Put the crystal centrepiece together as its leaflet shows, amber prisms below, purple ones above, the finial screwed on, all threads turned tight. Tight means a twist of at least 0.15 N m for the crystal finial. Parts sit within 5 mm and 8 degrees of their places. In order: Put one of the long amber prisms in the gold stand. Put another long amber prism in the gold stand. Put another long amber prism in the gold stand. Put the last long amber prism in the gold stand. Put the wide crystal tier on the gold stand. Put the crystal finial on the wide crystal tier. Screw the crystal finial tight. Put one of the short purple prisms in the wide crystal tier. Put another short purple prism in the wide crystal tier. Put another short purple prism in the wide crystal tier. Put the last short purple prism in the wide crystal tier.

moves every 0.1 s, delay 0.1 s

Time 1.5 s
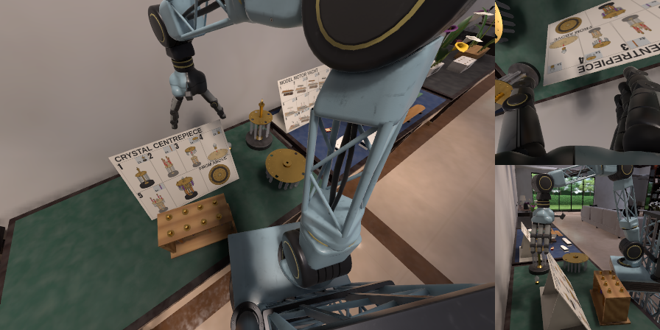C554 R453600383500600500401500483152t500408676i530590678m500590678r470590678e531506301 E490553

hold
E505500
E518500
E538500
E561501
E585501
E608501
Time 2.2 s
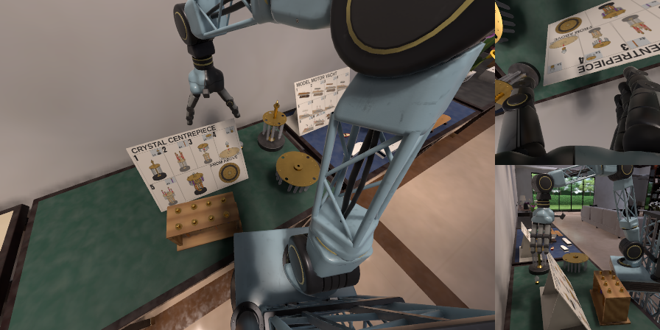C554 R479600389500600500400500500152t500408676i530590678m500590678r470590678e543506295 E500553

E628501
E646502
E660502
E672502
E680502
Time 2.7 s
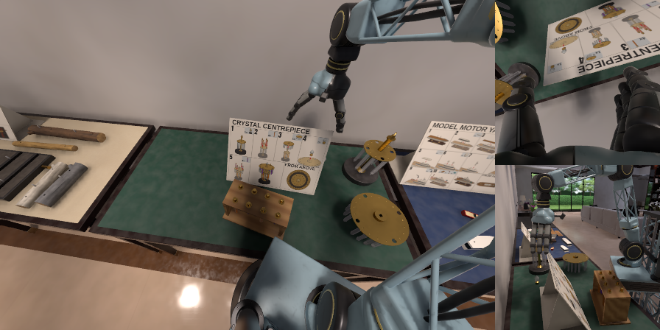C554 R590600362500600500425500567152t500408676i530590678m500590678r470590678e575506250 E541554

E685502
E686502
E684502
E677502
E667501
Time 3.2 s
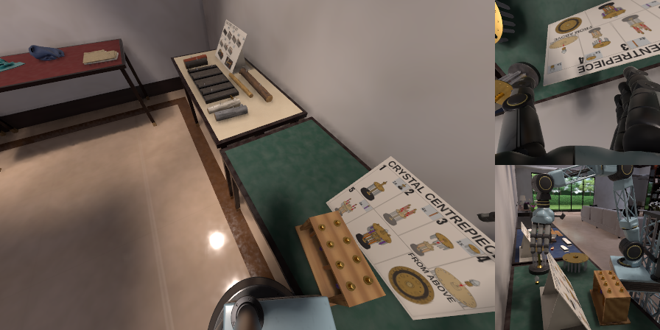C555 R659599244500600500505500600152t500408676i530590678m500590678r470590678e563506185 E592554

E654501
E637501
E618501
E596501
E573501
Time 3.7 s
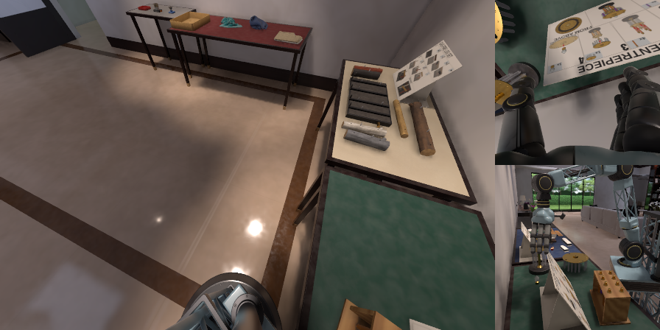C555 R619599124500600500576500565152t500408676i530590678m500590678r470590678e510506154 E639555

E548501
hold
hold
hold
hold
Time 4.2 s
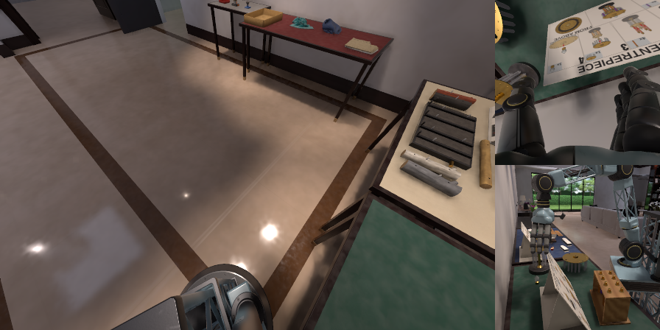C555 R586599097500600500591500542152t500408676i530590678m500590678r470590678e489506154 E654555

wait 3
E497500
E486499
E469498
E446498
E423497
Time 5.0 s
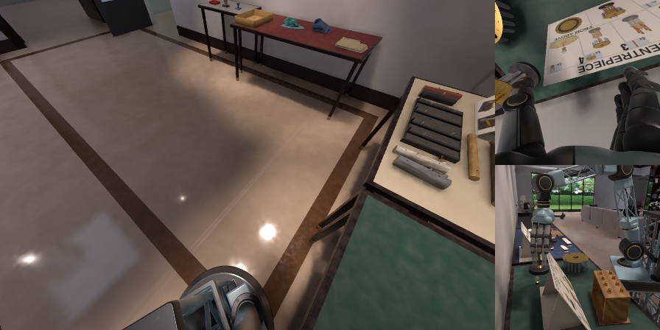C555 R600599106500600500586500552152t500408676i530590678m500590678r470590678e497506153 E649555

E401496
E381495
E363494
E347494
E334493
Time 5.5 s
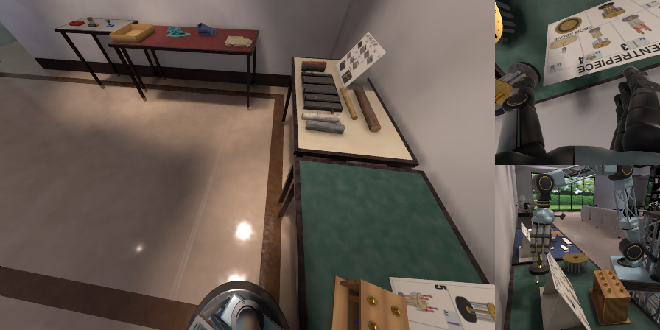C554 R654600189500600500538500592152t500408676i530590678m500590678r470590678e543506166 E612553

E323493
E316493
E312493
E312492
E315492
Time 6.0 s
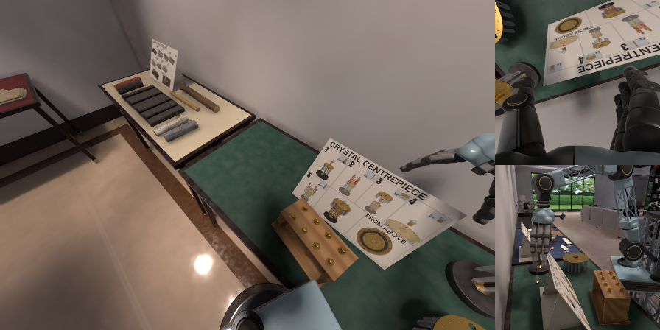C552 R621601335500600500445500583152t500408676i530590678m500590678r470590678e577507230 E556551

E321493
E330493
E343494
E358494
E375495
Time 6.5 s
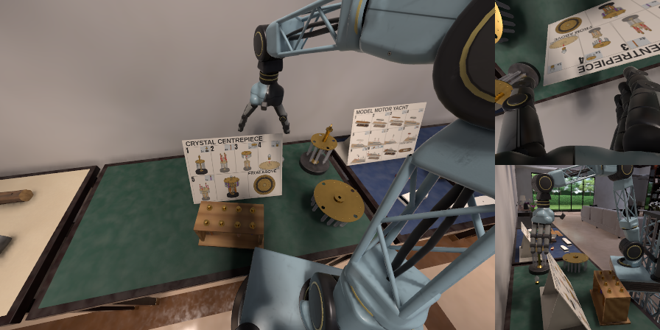C550 R493601389500600500400500509152t500408676i530590678m500590678r470590678e548508290 E505549

E395496
E416497
E440497
E463498
hold
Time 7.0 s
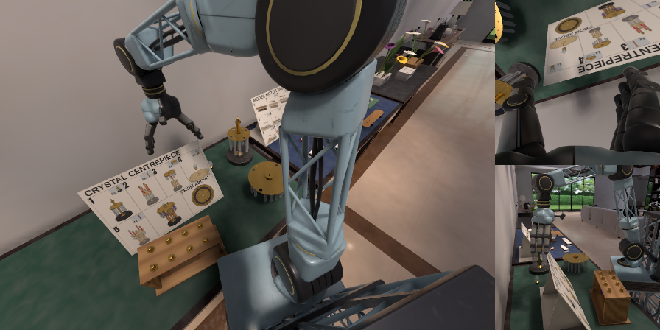C548 R425602370500600500406500465152t500408676i530590678m500590678r470590678e518508304 E479548

hold
hold
hold
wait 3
R500498500
R500494500e500494500
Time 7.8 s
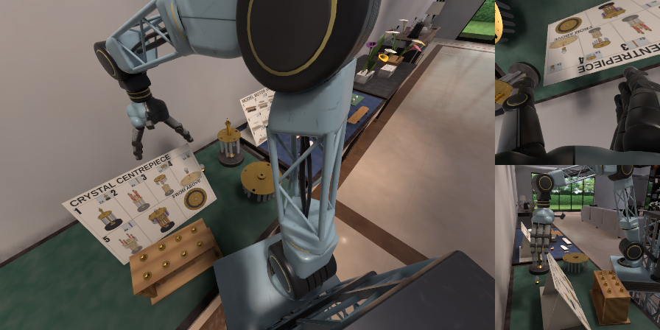C548 R422602368500600500407500463152t500408676i530590678m500590678r470590678e516508305 E478548

R500489500e500488500
R500485500e500483500
R501481500e500481500
R500476500e501479499
R500472500e501479499
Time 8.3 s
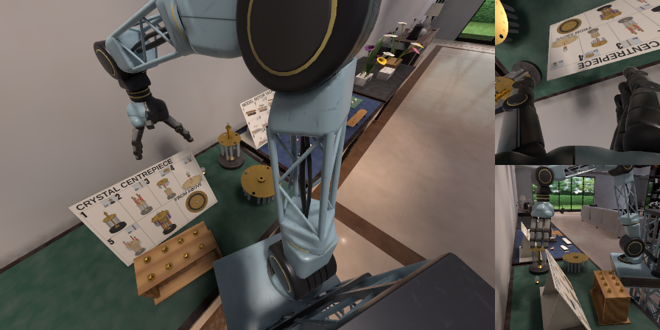C548 R422601368500600500407500463152t500408676i530590678m500590678r470590678e516509305 E478548

R500476500e500479499
R500479500e500479500
R500480500e500479501
R500479500e500479500
R501478500e500479500
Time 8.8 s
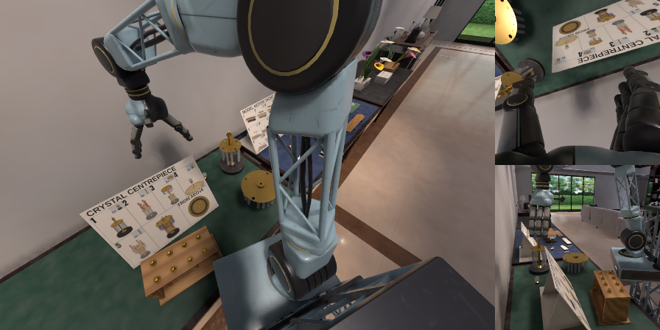C548 R422600368500600500407500463152t500408676i530590678m500590678r470590678e516508305 E478548

R500479500e500479500
R500479500e500479500
R500480500e500479500
R500480500e500479500
R501479500e500479500
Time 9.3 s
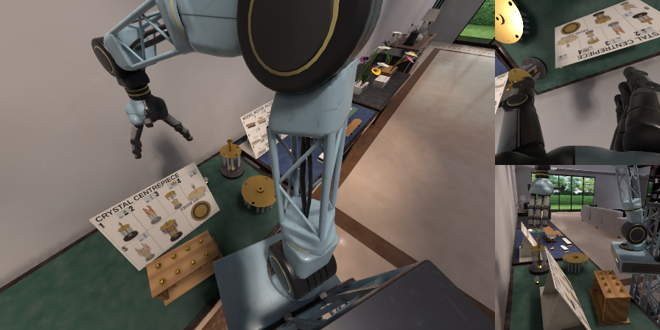C548 R422600368500600500407500463152t500408676i530590678m500590678r470590678e516508305 E478548

R500480500e500479500
R500479500e500479500
R500478500e500479500
R501478500e500479500
R501479500e500479500
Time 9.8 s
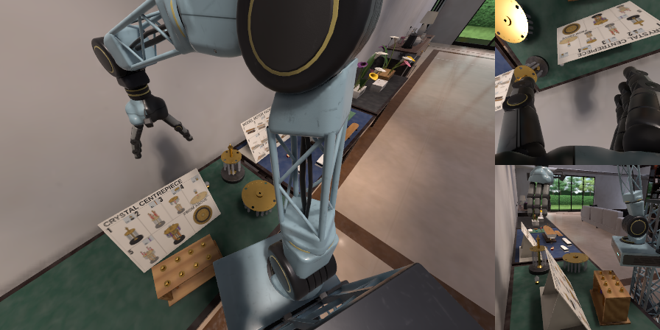C548 R422600368500600500407500463152t500408676i530590678m500590678r470590678e516508304 E478548

R500480500e500479500
R500480500e500479501
R500479500e500479500
R500478500e500479500
R500479500e500479500
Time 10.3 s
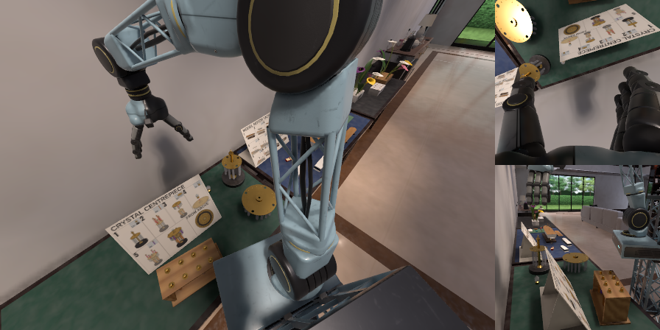C548 R422600368500600500407500463152t500408676i530590678m500590678r470590678e516508304 E478548

R500481500e500479501
R500485500e499479501
R500489500e499484501
R500494500e500491500
hold
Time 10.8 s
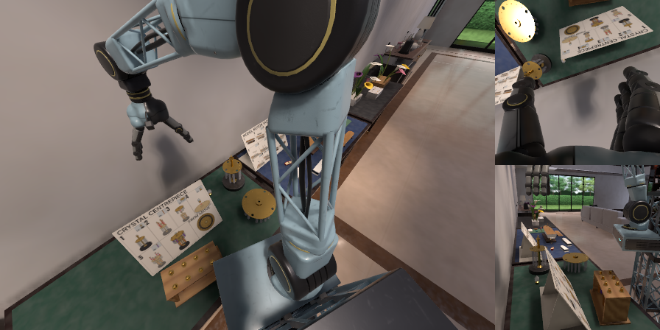C548 R422602368500600500407500463152t500408676i530590678m500590678r470590678e516508305 E478548

hold
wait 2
Ri500502499r500502499
Ri500510495r500510495
Ri500520490r500520490
Ri500523487r500523487
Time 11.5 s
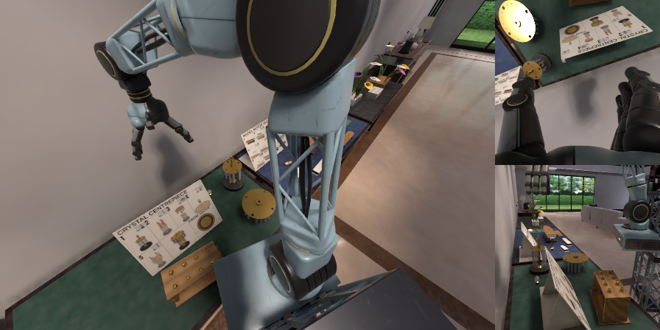C548 R422602368500600500407500463152t500408676i530599674m500590678r470599674e516508305 E478548

Ri500524484r500524484
hold
Ri500510492r500510492
hold
hold
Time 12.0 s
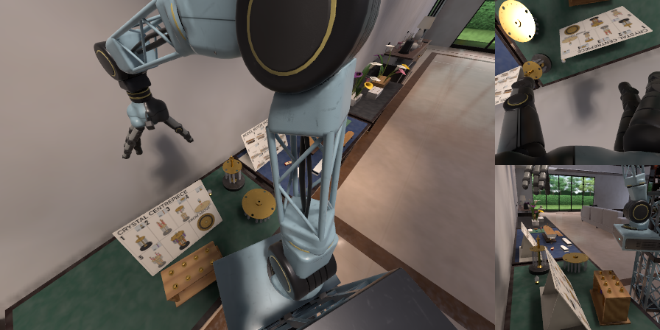C548 R422602368500600500407500463152t500407676i530624658m500590678r470624658e516508305 E478548

Ri500501499r500501499 B498500503
B491500511
R501499499 B480500524
R500498496 B468499538
B459498551
B451497559
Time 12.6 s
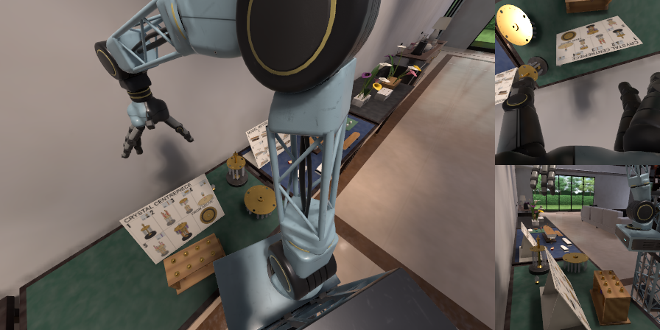C548 R422602368500600500407500463152t500407676i530624657m500590678r470624657e516508302 E478548

B445497565
R501499499 B442496569
B441496571
R500500499 B442496568
B445497564
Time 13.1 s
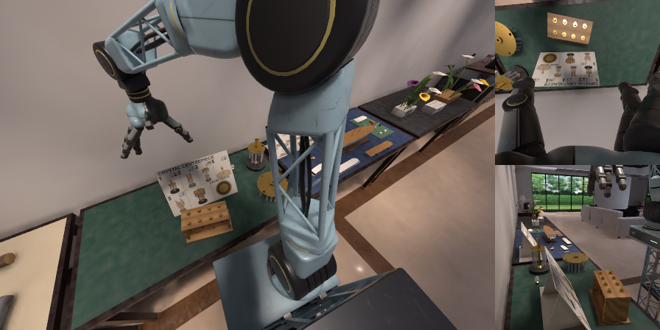C548 R422602368500600500407500463152t500407676i530624657m500590678r470624657e516508302 E478548

B451497557
B459498548
B469499536
R501501504 B481499523
B492499510
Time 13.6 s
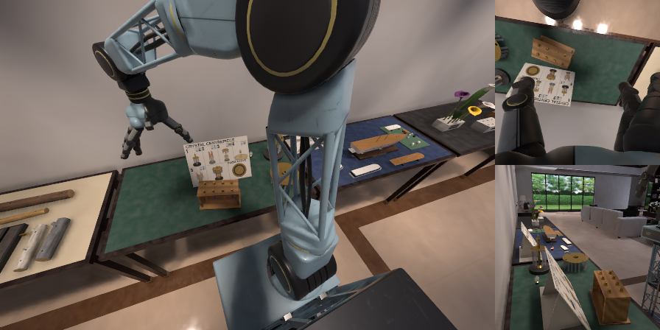C548 R422602368500600501407500463152t500407676i530624657m500590678r470624657e516508305 E478548

R501501504
hold
hold
hold
hold
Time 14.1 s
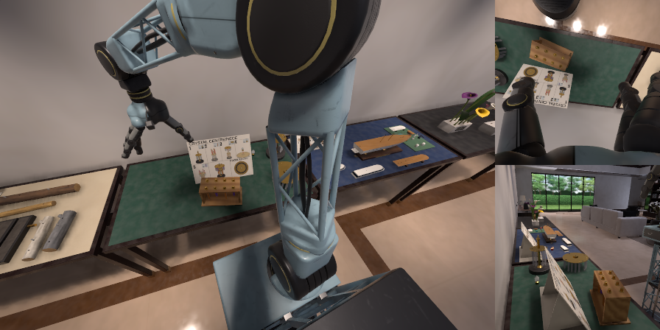C548 R422602368500600500407500463152t500407676i530624657m500590678r470624657e516508305 E478548

hold
hold
hold
R501504503t500503500m500497500 B500500500
R502510506501500501500t500507500m500493500
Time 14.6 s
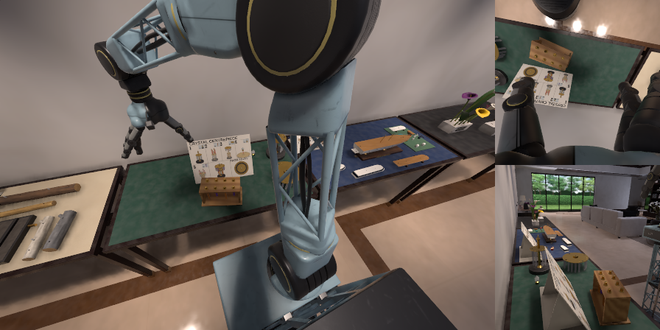C548 R422602369500600500407500463152t500408676i530624657m500590678r470624657e516508305 E478548

R504519511502499502500t500510500m500490500
R506527516503499503500t500511500m500490500
R509536521504499503500t500510499m500490499
R511542523505498504500t500508499m500490499
R513545522506498504500t500507500m500490500
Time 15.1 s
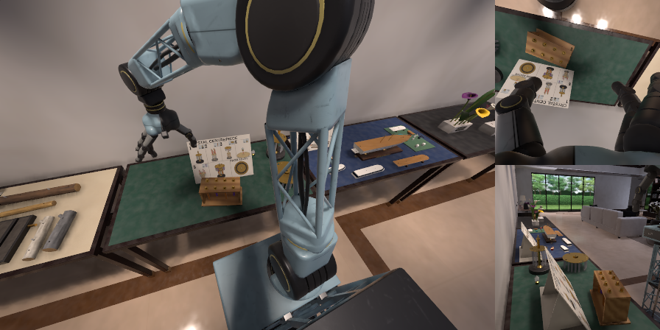C548 R425616377496600505408498461129t500422676i530624657m500575678r470624657e516509308 E478548

R516545521506498504500t500506500m500490500
R518544520506497504500t500506500m500489500
R520544518506497504500t500507500m500488500
R522544516507497504500t500508500m500495500
R524545513507496505500t500508499m500495500
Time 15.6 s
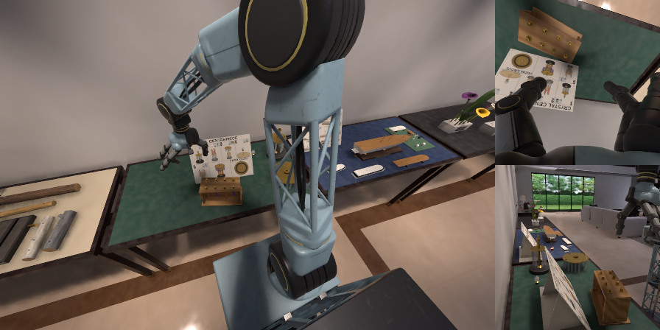C548 R435643388489598515410496456103t500432676i530624657m500558678r470624657e516511315 E478548

R526544511507496505500t500509500
R529543508507496504500t500503500m500499500
R531543504508496504500t500504501i500498502m500487500r500498502
R532542501508496505500t500499500i500501500m500499500r500501500
R534540497508495505500t500502500m500501500
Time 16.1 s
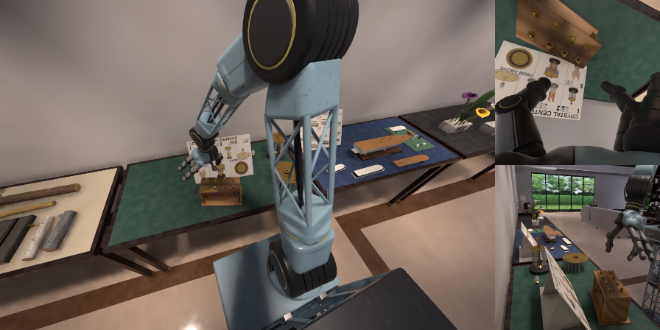C548 R450666393479594526414495449088t500438676i530624657m500550678r470624657e517513321 E478548

R536537493508495505500t500502500m500501500
R533531489507496505500t500504499m500503500
R528524487506496504500
R521516490505497502500
R513509493503499501500t500501500
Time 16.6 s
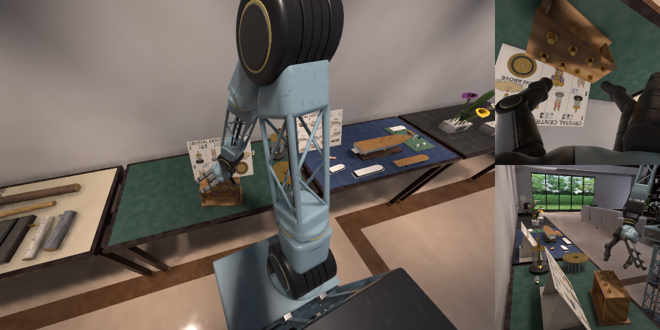C548 R465681388470589534419495442090t500442676i530624658m500555678r470624658e514514323 E478548

R506504497
hold
hold
hold
hold
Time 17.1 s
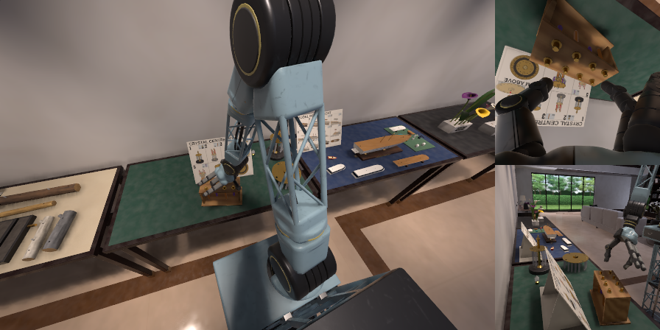C548 R467682387470588536419496442090t500442676i530624658m500555678r470624658e511515323 E478548

hold
R500505500t500502500i500501499m500498500r500501499
R500512500t500505500m500495500
R499519501t500509500m500491500
R499522501t500511500m500489500
R499520501t500512500m500488500
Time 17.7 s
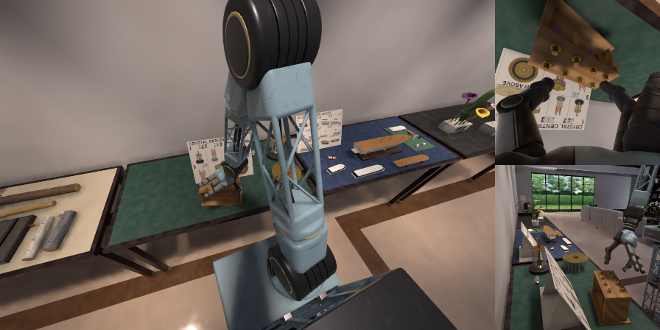C548 R467687388470588536419495442082t500446676i530623658m500551678r470623658e507517327 E478548

R499516500t500512500m500488500
R500510500t500512500m500488500
R501506500t500512500m500488500
R500502500t500512500m500489500
R500501500t500506500m500495500
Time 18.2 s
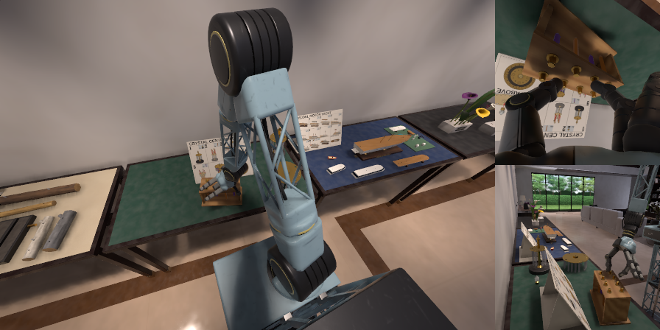C548 R466694388470588536419496442048t500462676i530623658m500533678r470623658e501522333 E478548

Rt500505500m500496500
Rm500497499
Rt500507498i500499501m500489497r500499501
Rt500502500i500502498m500499500r500502498
Rt500504499i500501499m500495499r500501499
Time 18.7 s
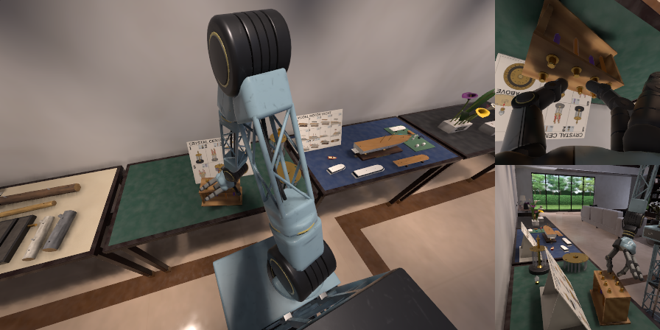C548 R466695388470588536419496442026t500472675i530623659m500522677r470623659e500523333 E478548

Rt500499501i500502498m500504502r500502498
Rt500500501m500501501
R501504500t500503501m500498501
R502509500t500504500m500496500
R502511500t500505500m500495500
R501510500t500505500m500495500
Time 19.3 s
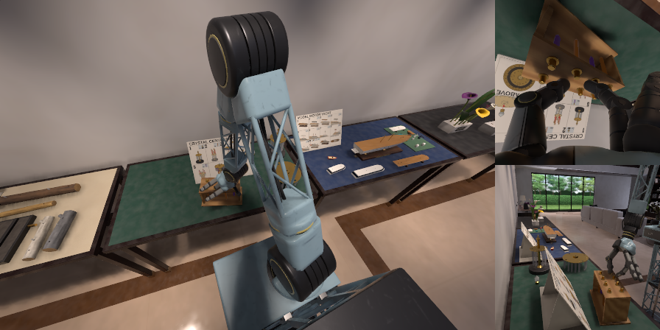C548 R467697388470588536419496442022t500475676i530622659m500520678r470622659e498525335 E478548

R500507499t500505500m500495500
R500505499t500505500m500495500
Rt500505500m500496500
Rt500505500m500499500
Rt500502499i500502498m500496498r500502498
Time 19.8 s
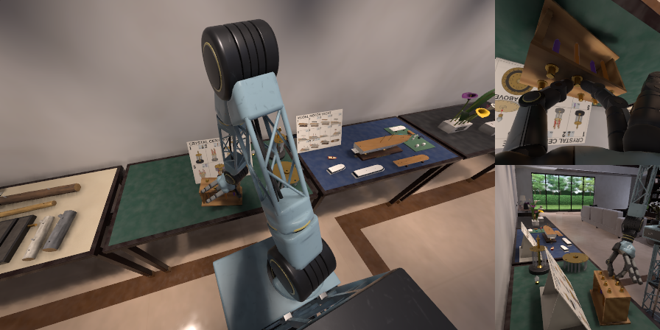C548 R467700388470588536419496442011t500481676i530622659m500515678r470622659e496526337 E478548

R500501500t500504498i500498501m500491496r500498501
Ri500494505m500490496r500494505
Ri500492506m500491497r500492506
Rt500505498i500494505r500494505
Ri500495503r500495503
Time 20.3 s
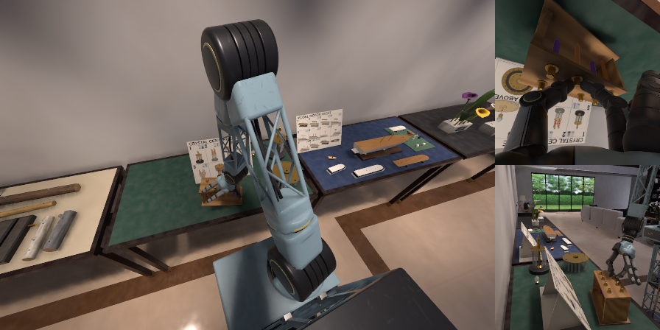C548 R467700388470588536419496442009t500482676i530614666m500514678r470614666e496526337 E478548

Ri500498501r500498501
hold
R500499500i500494503r500494503
R500492500
R500483501i500494504r500494504
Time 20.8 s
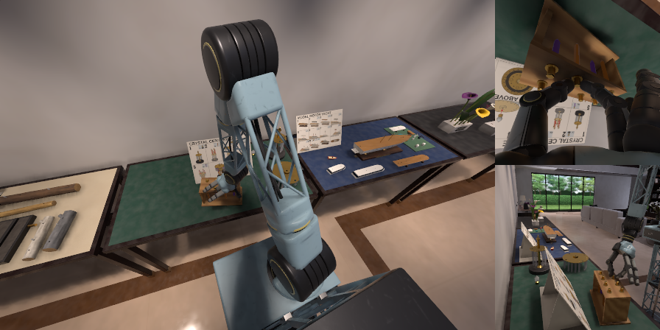C548 R467700388470588536419496442009t500482675i530606671m500514678r470606671e497525336 E478548

R501471500t500503499i500495503m500494498r500495503
R501462500t500502500i500499500m500496499r500499500
R500457500t500502499i500504497r500504497
R500457500t500503499m500495498
R500467500t500504498i500503498m500494497r500503498
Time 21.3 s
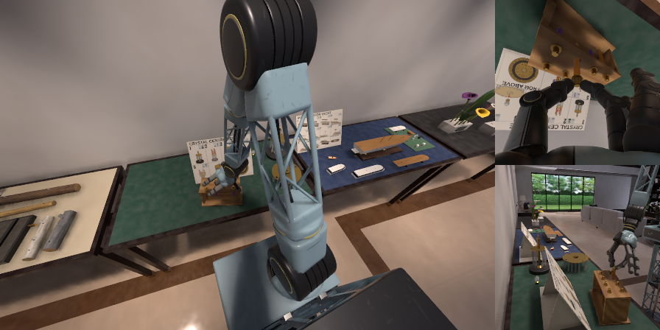C548 R467682388470588536419496442009t500482676i530603672m500514678r470603672e513514321 E478548

R500478501i500499501m500493497r500499501
R500484501t500505498i500495502m500492497r500495502
R499484501i500493503r500493503
R500484500i500494503r500494503
R500485500i500495502r500495502
